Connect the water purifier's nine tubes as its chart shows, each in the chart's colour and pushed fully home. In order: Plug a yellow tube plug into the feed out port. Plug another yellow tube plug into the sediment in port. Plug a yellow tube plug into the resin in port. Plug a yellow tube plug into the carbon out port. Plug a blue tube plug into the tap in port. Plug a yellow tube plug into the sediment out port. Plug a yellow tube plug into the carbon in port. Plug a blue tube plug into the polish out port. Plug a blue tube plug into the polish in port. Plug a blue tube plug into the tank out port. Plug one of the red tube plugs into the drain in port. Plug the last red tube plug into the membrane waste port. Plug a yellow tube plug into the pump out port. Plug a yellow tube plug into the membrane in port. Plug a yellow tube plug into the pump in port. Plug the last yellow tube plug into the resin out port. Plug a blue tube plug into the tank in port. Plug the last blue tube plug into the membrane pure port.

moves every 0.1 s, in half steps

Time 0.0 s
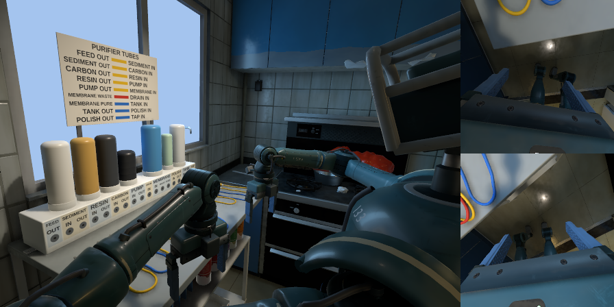C513 R535595428501600500574500567110e607549446 L492593353500600501574499568110e464556285

hold
R500496500 L500496500
R500484500e500484500 L500484500e500484500
R500468500e500468500 L500468500e500468500
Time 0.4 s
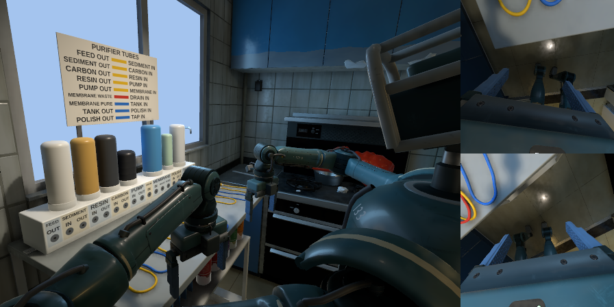C513 R535594428501600500574500567110e607548446 L492592353500600501574499568110e464554285

R500454500e500456500 L500454500e500456500
R500446500e498452499 L500446500e499452502
R500450500e500452500 L500450500e500454500
R500454500e500454500 L500454500e500456500
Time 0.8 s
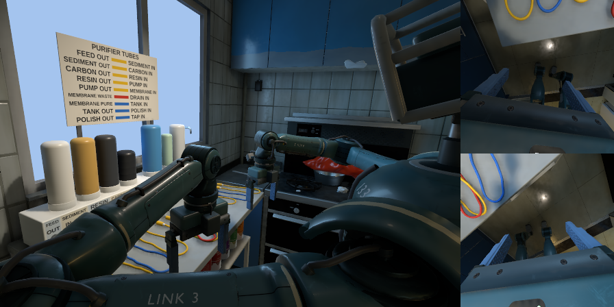C513 R535582428501600500574500567110e607538446 L492580353500600501574499568110e464545286

R500454500e500454500 L500454500e500454500
R500454500e500454500 L500454500e500452500
R500456500e500454500 L500456500e500454500
R500458500e500456500 L500458500e500456500
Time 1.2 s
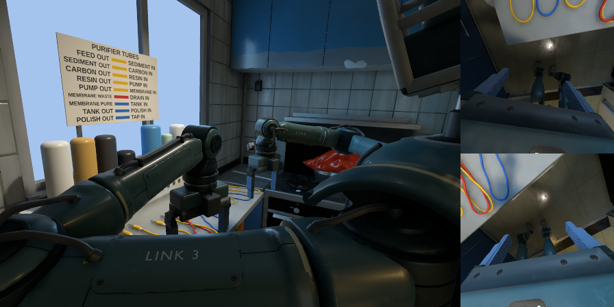C513 R535573428501600500574500567110e607529446 L492571353500600501574499568110e464535286

R500464500e500460500 L500464500e501460498
R500476500e500470500 L500476500e501468498
hold
hold
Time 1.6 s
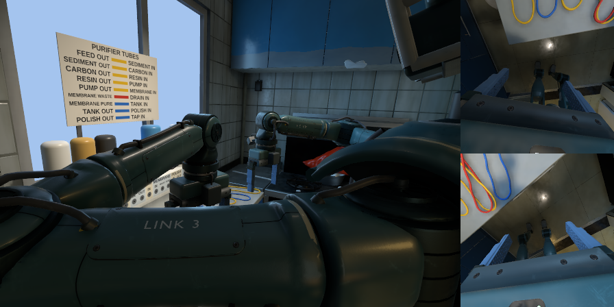C513 R535569428501600500574500567110e607522446 L492567353500600501574499568110e464529285

hold
hold
hold
B501499500
B504495500
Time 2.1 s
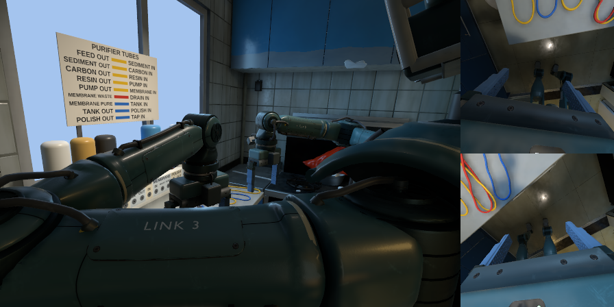C513 R535568429501600500574500567110e608522446 L492567354500600501574499568110e464529286

B508491499
B512487499
B515483499
B518479499
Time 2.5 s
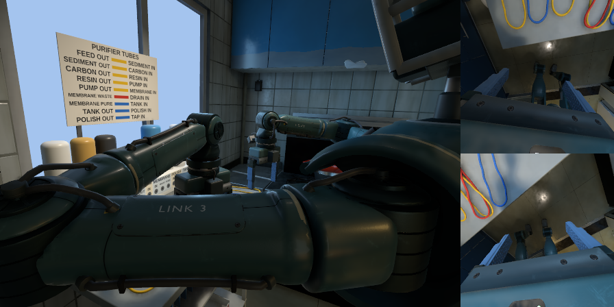C513 R536568437501600500574499567110e608522452 L493567362500600501574499567110e464529292

B521476499
B524473499
B527470499
B529467498
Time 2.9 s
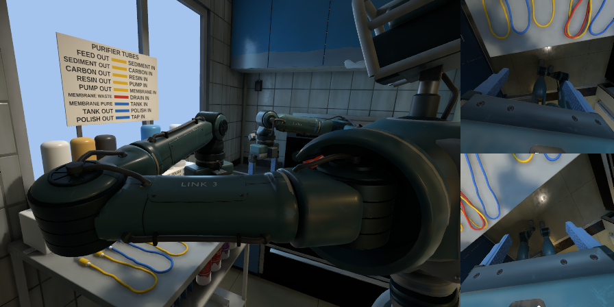C513 R538568452501600500575500567110e611522467 L494567378500600501574499567110e466529308

B531465498
B532463498
B534462498
B535461498
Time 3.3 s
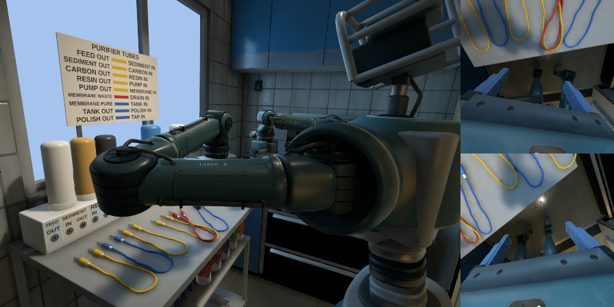C513 R542568474501600500575500566110e614522487 L497566399500600501575499567110e468529329

B535461498
B535460498
B535460498
B534461498
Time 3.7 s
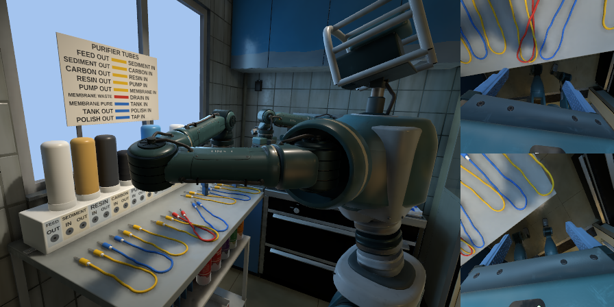C513 R545568496501600500575500566110e617522509 L500566422500600501575499566110e471529352

B533462498
B532464498
B531466498
B529468498
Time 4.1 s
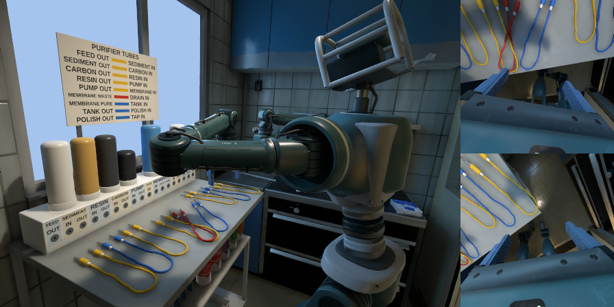C513 R548569516501600500576500565110e620522530 L503567443500600501575499566110e473529373

B526470498
B523473498
B521476499
B518480499
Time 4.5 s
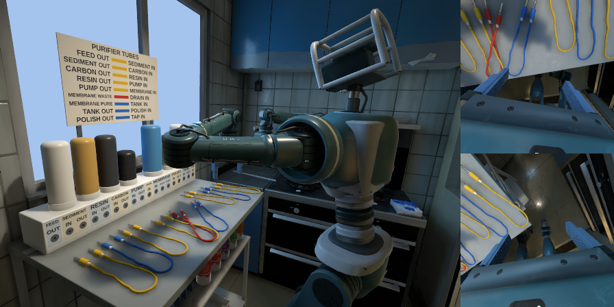C513 R551569531501600500576500565110e623522545 L505566458500600501576499565110e475529389

B514484499
B511488499
B507492500
B504495500
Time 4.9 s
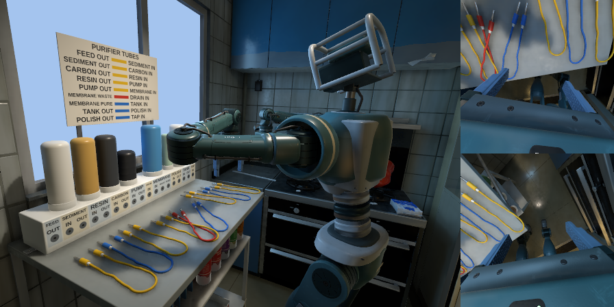C513 R552569538501600500576500565110e624522552 L506567464500600501576499565110e476529396

hold
hold
hold
hold
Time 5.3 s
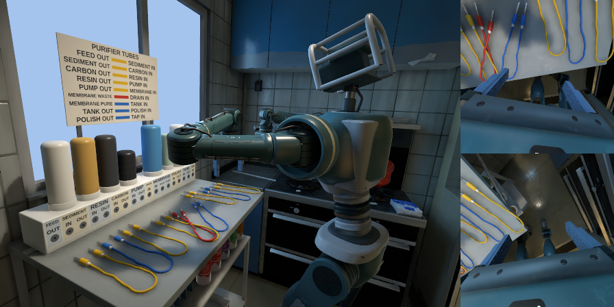C513 R552568538501600500576500565110e625522553 L506567464500600501576499565110e476529397

hold
R497478497496494507500 L482504479503498503460
R495450490489488513500 L461512455505494504460
R491410482480482523500 L435518425510490508460
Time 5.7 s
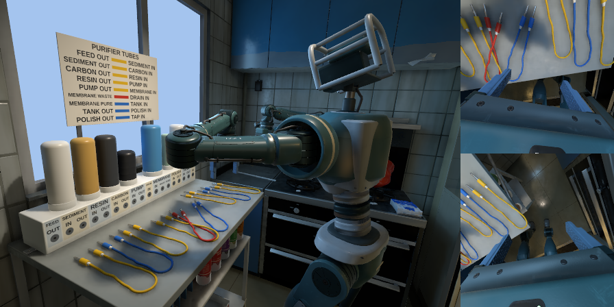C513 R551562536494600494572508569110e626521553 L500568458498600504574499567097e477529390

R486382478471476528500 L414524405511486510460
R485368476466472531500 L404526393512484515460
R486366474464470530500 L402528390512484515460
R486366474463470527500 L402528390512484515460
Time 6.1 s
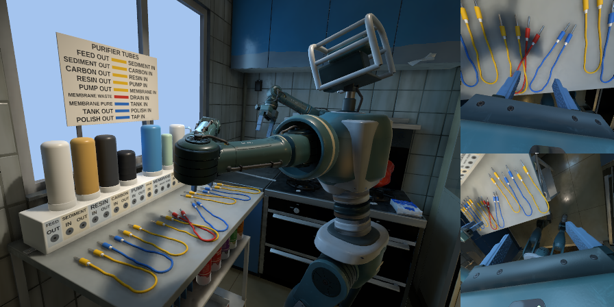C513 R548534532476592468552540575110e628517553 L480574436488598512566499575061e489528359

R486366474462472525500 L402528390512484515461
R486366474461472522500e465468486 L401528390509484516500e589482419
R487374476461472520500 L401528390509486516500e578486440
R489400482469478515500 L402526392509486516500e567492453
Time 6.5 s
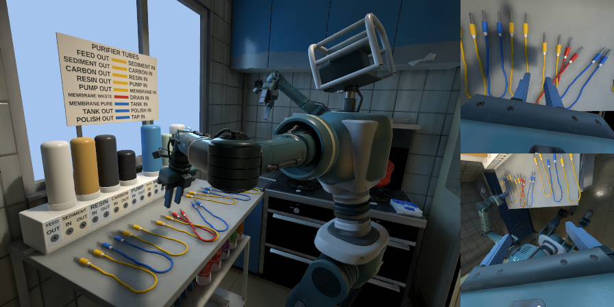C513 R545507527472574440528567569110e621511550 L458580413475595518558500582026e507524340

R492432487478486509500 L401528390509484516500e553490468
R496466492488494504500 L402528392509484516500e539494478
L402528390509484518500e526502486
R498500499500500500500 L400526391509484518500e513508492
